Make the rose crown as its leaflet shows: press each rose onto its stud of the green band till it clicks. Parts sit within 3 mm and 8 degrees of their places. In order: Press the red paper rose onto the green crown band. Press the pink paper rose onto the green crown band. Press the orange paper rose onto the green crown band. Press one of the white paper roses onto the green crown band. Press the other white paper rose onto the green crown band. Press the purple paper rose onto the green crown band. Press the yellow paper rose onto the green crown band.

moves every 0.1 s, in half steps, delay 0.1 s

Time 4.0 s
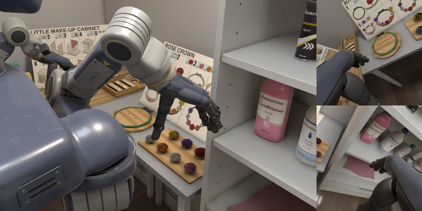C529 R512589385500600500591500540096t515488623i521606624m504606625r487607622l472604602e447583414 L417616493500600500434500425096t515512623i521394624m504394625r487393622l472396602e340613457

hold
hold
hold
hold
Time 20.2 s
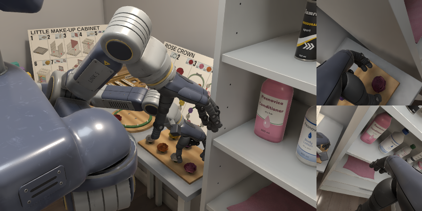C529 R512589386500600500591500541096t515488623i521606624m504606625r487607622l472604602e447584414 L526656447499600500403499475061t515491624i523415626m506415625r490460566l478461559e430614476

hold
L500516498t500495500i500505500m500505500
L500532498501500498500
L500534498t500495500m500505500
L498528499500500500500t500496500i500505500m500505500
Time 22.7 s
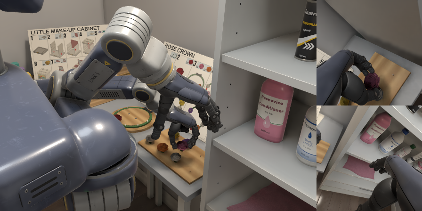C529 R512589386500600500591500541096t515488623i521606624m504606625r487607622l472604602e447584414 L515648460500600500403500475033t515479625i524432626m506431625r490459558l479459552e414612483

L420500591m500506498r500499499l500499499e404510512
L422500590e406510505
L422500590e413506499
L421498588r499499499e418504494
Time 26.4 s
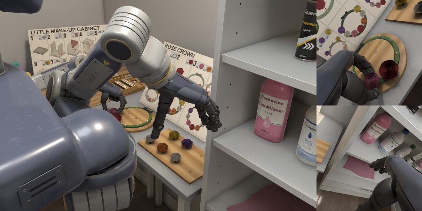C529 R512589386500600500591500541096t515488623i521606624m504606625r487607622l472604602e447583414 L453661531500600500403500475033t515479625i524432626m506431625r490458556l478458551e370620476

L500498498
Lt501484497i499508498m500507498r500499500
L500502498t502475493i499512496m500511496
L500506498t502470490i498515495m500514494
L499508496t502470490
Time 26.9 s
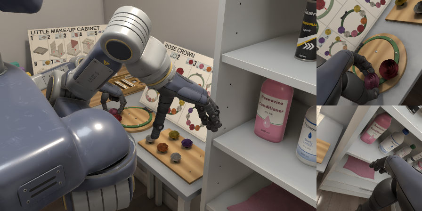C529 R512589386500600500591500541096t515488623i521606624m504606625r487607622l472604602e447583414 L452662531500600500403500475032t515478624i524432625m506431625r490457556l478458551e370621476

L501508496t503469490i498516495m499515494
L501508498m499515495
L500508498r500500499e500498502
hold
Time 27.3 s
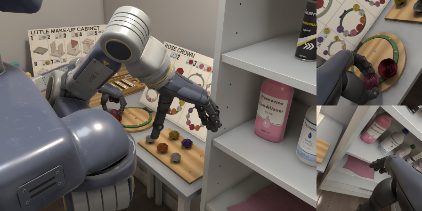C529 R512589386500600500591500541096t515488623i521606624m504606625r487607622l472604602e447584414 L452663531500600500403500475031t515478624i524433625m506431625r490457556l478458551e370621475

hold
L500500498
L500494498
L501492498
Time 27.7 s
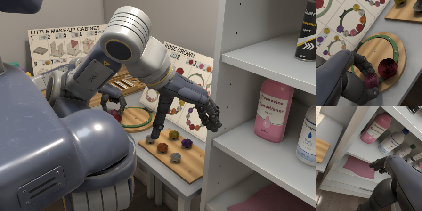C529 R512589386500600500591500541096t515488623i521606624m504606625r487607622l472604602e447584414 L452663531500600500403500475031t515478624i524433625m506431625r490457556l478458551e369621476

L501490496
hold
hold
hold
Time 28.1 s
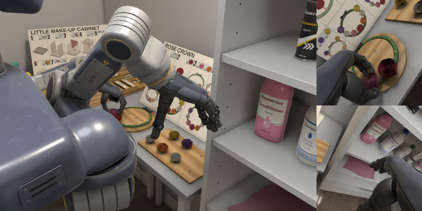C529 R512589386500600500591500541096t515488623i521606624m504606625r487607622l472604602e447583414 L452662531500600500403500475031t515478624i524433625m506431625r490457556l478458551e369620476

L500500498t502476494i498512497m500511496
L500502498t501492499i499504499m500504499
Lt500501500i500499500m500499500
L501500498t500502500i500498500m500498500
Lt500502500i500497500m500497500
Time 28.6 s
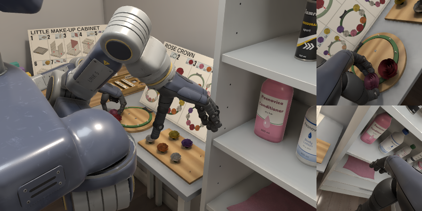C529 R512589386500600500591500541096t515488623i521606624m504606625r487607622l472604602e447583414 L452662531500600500403500475035t515481625i524431625m506430625r490457556l478458551e369621476

Lt500503500i500496500m500496500
L499488496t500511500i500488500m500489500r500500503l500502504
L499474496i500486500m500487500r500501504l500501503
L502456493500498500500r500502507l501502506
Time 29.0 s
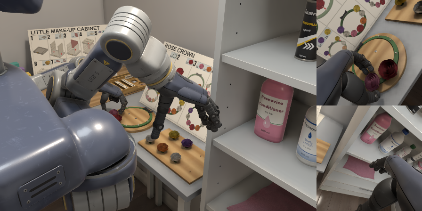C529 R512589386500600500591500541096t515488623i521606624m504606625r487607622l472604602e447583414 L452661531500600500403500475050t515487625i524423625m506422625r490457558l478459553e369620476

L511446485r500501504l500500503
L533454461500494500500r500499503l500500503e502480510
L557470434500490500500r500500502l500500502e508488508
L571486416500486500500t500499500r500500502e517496508
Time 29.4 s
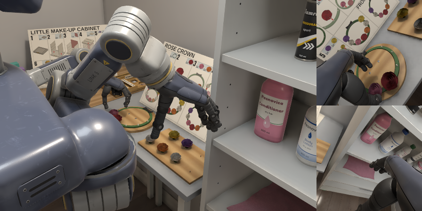C529 R512589386500600500591500541096t515488623i521606624m504606625r487607622l472604602e447583414 L460651523500600500405500470062t515492624i524415625m506415625r490458563l478460558e370616478

L580496408500484500500t500499500e530500511
L581498405500484500500r500501501l501500501e543502514
L581498405500484500500r500501501e553502515
L581498403500484500500e566500516
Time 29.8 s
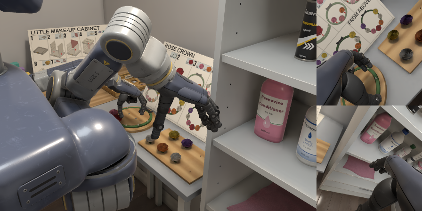C529 R512589386500600500591500541096t515488623i521606624m504606625r487607622l472604602e447584414 L478650503500600500409500459062t515492624i524415625m506415625r490459565l479460559e378616481

L581500403500484500500r500500501e578500515
L579500406500484498500r500500501e589500510
L576500410500484500500e594498505
L565506424500486500500l500501500e586500499
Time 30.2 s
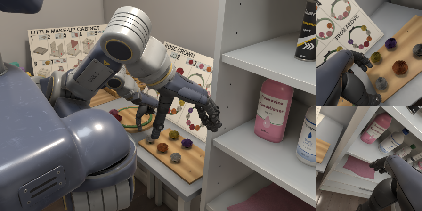C529 R512589386500600500591500541096t515488623i521606624m504606625r487607622l472604602e447584414 L494651484500600500414500449062t515492624i524415625m506415625r490460566l479460559e392616483

L551512440500488500500e568506493
L528520464e539510490
L511522485500498498500e511510493
L503514495
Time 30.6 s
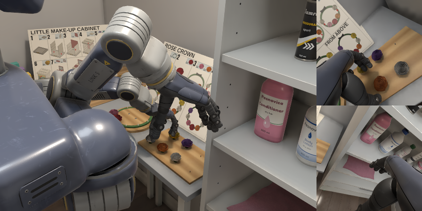C529 R512589386500600500591500541096t515488623i521606624m504606625r487607622l472604602e447584414 L503654474500600500418500443062t515492624i524415625m506415625r490460566l479461559e407617482

hold
hold
hold
L500516498t500495500i500505500m500505500
L500534500
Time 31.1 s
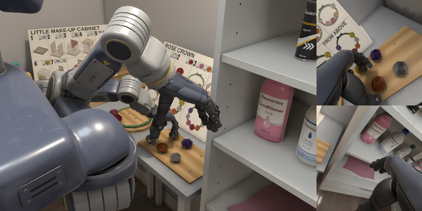C529 R512589386500600500591500541096t515488623i521606624m504606625r487607622l472604602e447584414 L503655474500600500418500443062t515492624i524415625m506415625r490460566l479461559e407618482

L500536500i500505500m500505500
L500530500t500496500i500505500m500505500
L500520498t500496500i500505500m500505500
L500508498t500496500i500505500m500505500
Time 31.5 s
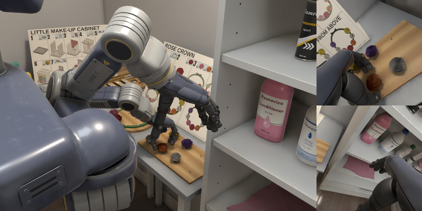C529 R512589386500600500591500541096t515488623i521606624m504606625r487607622l472604602e447584414 L504663474500600500418500443051t515487624i524421625m506421625r490460566l479461559e406622480

Lt500496500i500505500m500505500
Lt500496500i500505500m500505500
Lt500496500i500505500m500505500
Lt500495500i500505500m500505500
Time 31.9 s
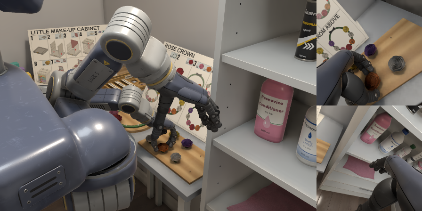C529 R512589386500600500591500541096t515488623i521606624m504606625r487607622l472604602e447584414 L504664474500600500418500443038t515481625i524428625m506428625r490460566l479461559e406622480

L500500498t500499500i499500500m500501500
Lt500495499i499501499m500501499r500500499
Lt501490498i499503499m500503498r500500497l500499498
Lt501487498i500505499m500505498l501500497
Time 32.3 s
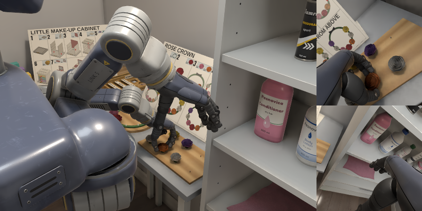C529 R512589386500600500591500541096t515488623i521606624m504606625r487607622l472604602e447584414 L504664474500600500418500443037t515481625i523429625m506429625r490460566l479461559e406622480

Lt501489498i500506499r500500497l501499497
Lt500489498i500507499m500506499r500500497l501499498
L501494498r500500497l501500498
L501484496i499506499r500500497l500500498
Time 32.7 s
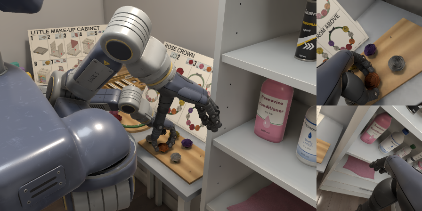C529 R512589386500600500591500541096t515488623i521606624m504606625r487607622l472604602e447584414 L504664474500600500418500443035t515479624i524430625m507429625r490460562l479460556e406622480

L499468496
L498450499t501489498r500499497l500500498e509472512
L488442511e498466515
L471440530r500499498l500499498
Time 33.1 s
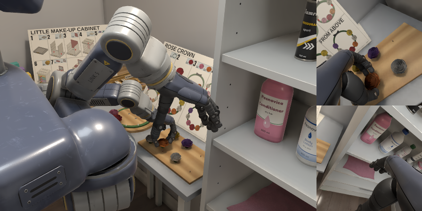C529 R512589386500600500591500541096t515488623i521606624m504606625r487607622l472604602e447584414 L503656474500600500418500443035t515479624i524430625m507430625r490459559l479460553e406617482

L448454555
L430480574r499499498e423494505
L420494584e415496499
L418498585r500499499l500499499e413502491
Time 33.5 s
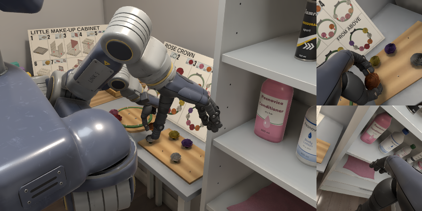C529 R512589386500600500591500541096t515488623i521606624m504606625r487607622l472604602e447584414 L493649486500600500418500443035t515479624i524430625m507430625r490459557l478459552e395615484

L421498580e424504486
L428500574500500502500e436502485
L440502565e451498488
L451504552
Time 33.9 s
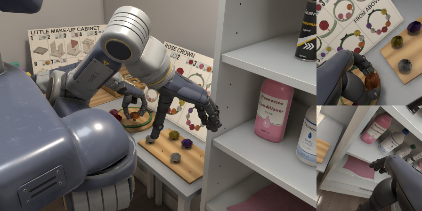C529 R512589386500600500591500541096t515488623i521606624m504606625r487607622l472604602e447584414 L475648504500600500418500443035t515479624i524430625m507430625r490458556l478458551e377616481

L466506536
L482512517
L493510506
L498504499
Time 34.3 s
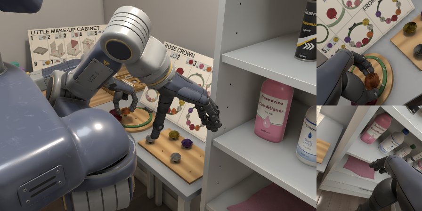C529 R512589386500600500591500541096t515488623i521606624m504606625r487607622l472604602e447583414 L467651513500600500418500443035t515479624i524430625m507430625r490458556l478458551e371617478

hold
hold
hold
L501514498501502498500
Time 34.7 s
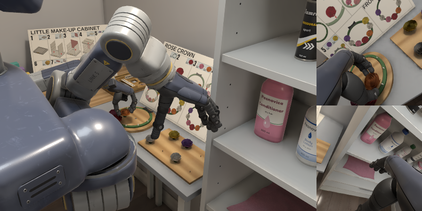C529 R512589386500600500591500541096t515488623i521606624m504606625r487607622l472604602e447584414 L466651513500600500418500443035t515479624i524430625m507430625r490458556l478458551e371617478

L501530498
L500532498501500498500
L501526498
L501520498501500498500
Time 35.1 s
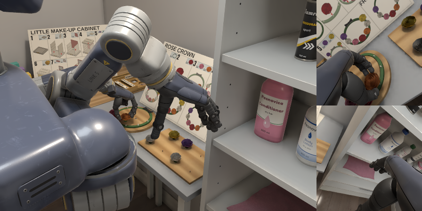C529 R512589386500600500591500541096t515488623i521606624m504606625r487607622l472604602e447584414 L467657513502600501417502444035t515479624i524430625m507430625r490458556l478458551e371621476

L501514498
L500508498
L500506498
hold
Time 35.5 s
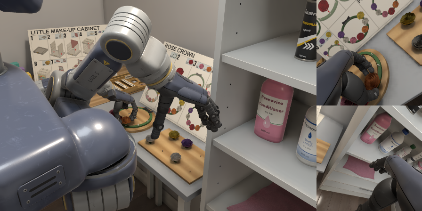C529 R512589386500600500591500541096t515488623i521606624m504606625r487607622l472604602e447584414 L467661513502600501417503444035t515479624i524430625m507430625r490458556l478458551e370623474

hold
hold
L501502496t502481496i499509498m499510497l500500501
L501508496t503471491i498514496m499514494
L500510498i498515496e500498500
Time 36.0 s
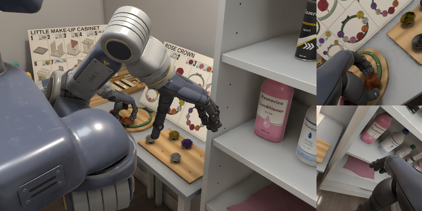C529 R512589386500600500591500541096t515488623i521606624m504606625r487607622l472604602e447584414 L467661513502600501417503444034t515479624i524430625m506430625r490458556l478458551e370624474

L500508498t503470491i498516496m500515495r499499500l501500500
L500508498
L500510498l500500499
hold
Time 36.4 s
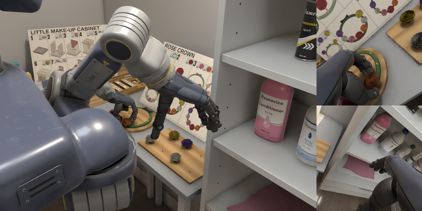C529 R512589386500600500591500541096t515488623i521606624m504606625r487607622l472604602e447584414 L467663513503600501417503444032t515478624i524431625m506431625r490457556l478458552e370624474

hold
L499502496
L499496496
L501494498
L501492498
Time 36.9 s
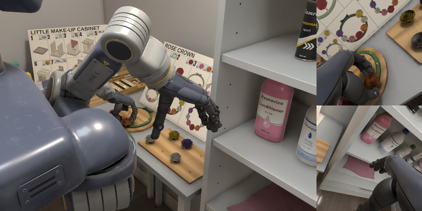C529 R512589386500600499591500541096t515488623i521606624m504606625r487607622l472604602e447584414 L467662513502600501417503444033t515478624i524431625m506431625r489457556l478458551e370623474

hold
hold
hold
L499500496t502477494i499512497m499511496
L499502496t500492499i500504499m500504499
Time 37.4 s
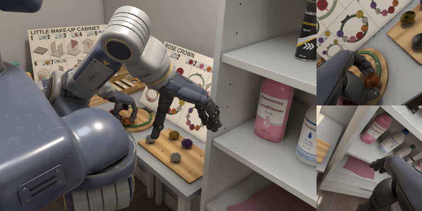C529 R512589386500600500591500541096t515488623i521606624m504606625r487607622l472604602e447583414 L467662513502600501417503444033t516478624i524431625m506431625r489457556l478458551e370623474

Lt500501500i500499500m500499500
Lt500502500i499498500m501498500
Lt500503500i499497500m500497500
Lt500503500i500496500m500496500
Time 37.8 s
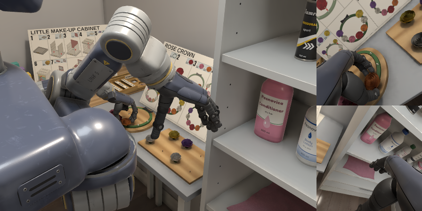C529 R512589386500600500591500541096t515488623i521606624m504606625r487607622l472604602e447583414 L467662513502600501417503444038t515481624i524428625m506429625r489457556l478458551e370624474

L501488498t500510500i500489500m500488500r500502503l501502504
L501476498t500507500m500490500r500501503l500501503
L504458493500508502500r500502507l501502506
L514446482500518502500r500500504l501500503
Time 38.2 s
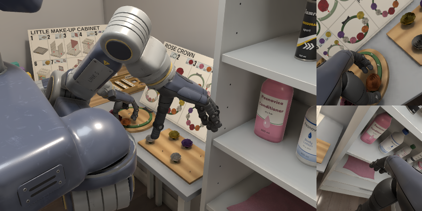C529 R512589386500600500591500541096t515488623i521606624m504606625r487607622l472604602e447584414 L467659513502600501417502445056t515489625i524418625m506418626r490458559l478460554e371621476

L537456458500526502500r500500504l501500503e522472523
L562474435500532500500r500500502l500500502e541478525
L576488419499536502500r500500502e557488523
L579496414500536502500e565492519
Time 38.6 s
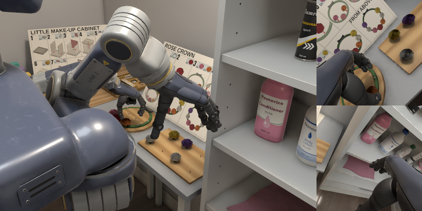C529 R512589386500600500591500541096t515488623i521606624m504606625r487607622l472604602e447584414 L475651505502600501408502461057t515490625i524417625m506417626r490459564l478460557e375617480

L570506425500534500500r500501501l501500501e557498512
L553514441498532500500
L530520465500522500500r500501501l501500501
L513522484500512500500
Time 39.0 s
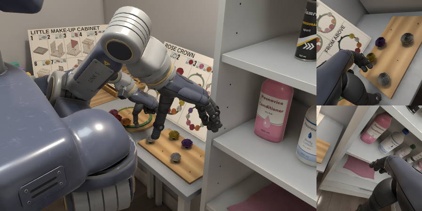C529 R512589386500600500591500541096t515488623i521606624m504606625r487607622l472604602e447584414 L491652489500600500401500486057t515490625i524417625m506417626r490459565l479461559e388616483

L502514493
hold
hold
hold
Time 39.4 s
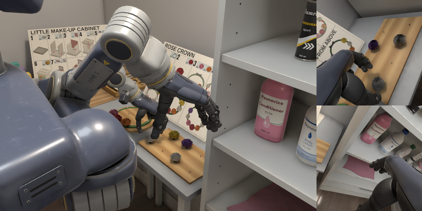C529 R512589386500600500591500541096t515488623i521606624m504606625r487607622l472604602e447584414 L492656487500600500400500492057t515490625i524417625m506417626r490460566l479461559e390618482

L502516500t500495500i500505500m500505500
L502532500
L500534500i500505500m500505500
L500528500t500496500i500505500m500505500
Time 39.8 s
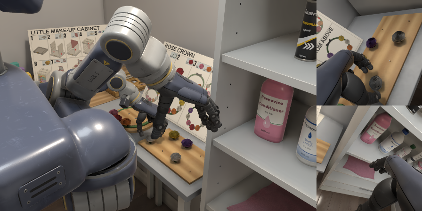C529 R512589386500600500591500541096t515488623i521606624m504606625r487607622l472604602e447584414 L492661488500600500400500492048t515485625i524422625m506422626r490460566l479461559e390621481

L500518498t500496500i500505500m500505500
L499510496t500496500i500505500m500505500
Lt500496500i500505500m500505500
Lt500496500i500505500m500505500
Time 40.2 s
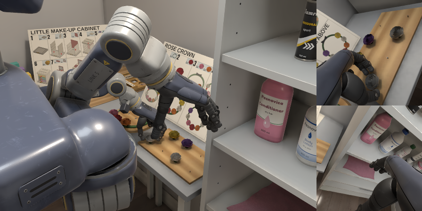C529 R512589386500600500591500541096t515488623i521606624m504606625r487607622l472604602e447584414 L492664488500600500400500492038t516481625i524428625m506428626r490460566l479461559e389622480

Lt499496500i500505500m500506500
Lt499495500i500505500m500506500
Lt499500500i500506500m500503500
Lt500497499i500501499m500502499
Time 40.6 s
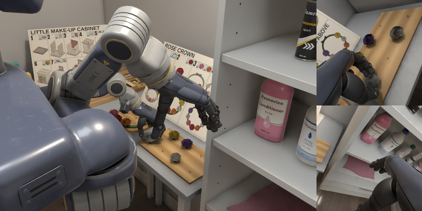C529 R512589386500600500591500541096t515488623i521606624m504606625r487607622l472604602e447584414 L492664488500600500400500492031t515479625i524433626m506433626r490460566l479461559e389622480

Lt501491498i499502499m500503498r500500499l500500499
Lt502486497i499503499m500505498r500500497l500500497
Lt501486497i499505499
L501490498t501488498i499506499m500506498r500500497
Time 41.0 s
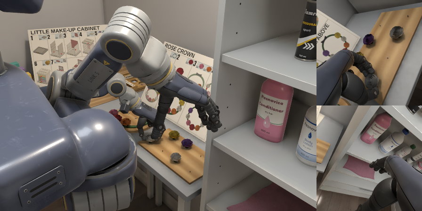C529 R512589386500600500591500541096t515488623i521606624m504606625r487607622l472604602e447584414 L492664488500600500400500492029t515477624i524433625m506433625r490460563l479461557e389622480

L501476498r500500497l501499498e502484508
L500458498l501499498e501474512
L497446503r500500497l501499498e501472512
L485440520r500499497l500500498e493472512
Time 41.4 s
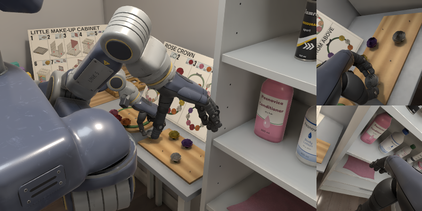C529 R512589386500600500591500541096t515488623i521606624m504606625r487607622l472604602e447584414 L492656488500600500400500492029t515477624i523433626m506433625r490460560l479460555e389618482

L468444545e480474509
L452466572r500499497l500500498e469484502
L440488590e466494496
L435498595e470498495
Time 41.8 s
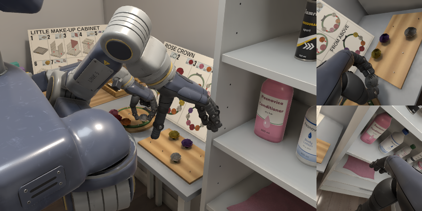C529 R512589386500600500591500541096t515488623i521606624m504606625r487607622l472604602e447584414 L484648500500600500400500492029t515477624i523433626m506433625r490459558l478460553e385614483

L436500597r500499499l500499499e477494498
L436498597e485492500
L437498594e494490501
L442498587e501486506
